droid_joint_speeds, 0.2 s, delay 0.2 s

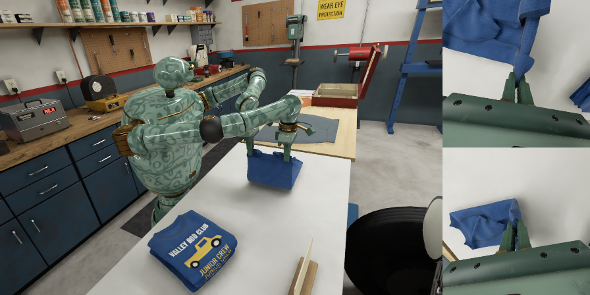R joints 109 -14 -87 36 -126 118 11, 599 59 174, 0 1 -100, -1 -100 -1, 6. L joints 126 23 -104 111 134 -93 111, 447 56 173, 5 0 -100, 0 -100 0, 6. Torso joints 237. Base. Camera 768 -729 631, -46 77 -45, 88 47 -8

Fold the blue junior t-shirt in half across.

[0.08, 0.39, 0.10, 0.98, -0.05, 0.05, 0.57, 0.96, 0.19, 0.03, 0.03, 0.34, 0.01, 0.06, 0.27, 0.95, 0.000, 0.009, 0.214, -0.06]
